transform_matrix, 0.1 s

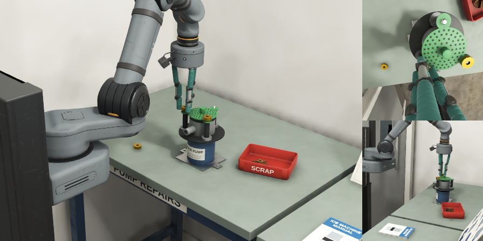R 557 57 180, 0 1 -100, 58 -82 -1, 23. Base. Camera -686 -1116 912, 66 63 -42, 70 -72 2
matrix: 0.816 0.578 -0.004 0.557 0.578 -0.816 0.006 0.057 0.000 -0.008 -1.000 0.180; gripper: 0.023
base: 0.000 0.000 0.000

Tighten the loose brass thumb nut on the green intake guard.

matrix: 0.996 0.092 -0.008 0.557 0.092 -0.996 0.001 0.057 -0.008 -0.002 -1.000 0.180; gripper: 0.014
